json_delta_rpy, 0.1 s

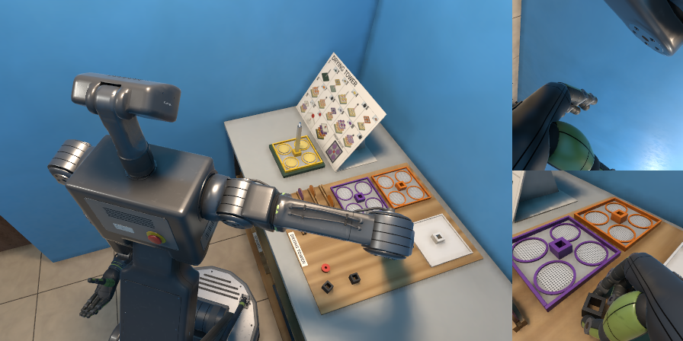R 316 -576 825, 24 44 -87, 88 -48 0, 12, tips 15 27 124, 15 65 126, 7 43 74, -10 40 66, -21 39 60. L -145 284 701, -64 16 75, 77 15 62, 96, tips 15 12 123, 21 -106 124, 4 -106 125, -13 -107 122, -28 -104 102. Base. Camera -364 -386 1854, 61 19 -77, 29 -96 -1

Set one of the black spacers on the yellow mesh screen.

{"right": {"position": {"x": 0.1, "y": 0.1, "z": 1.7}, "grip": 0.00, "thumb": {"thumb_x": 0.1, "thumb_y": -1.4, "thumb_z": -0.9}, "index": {"index_x": -0.1, "index_y": 1.2, "index_z": -0.8}}}
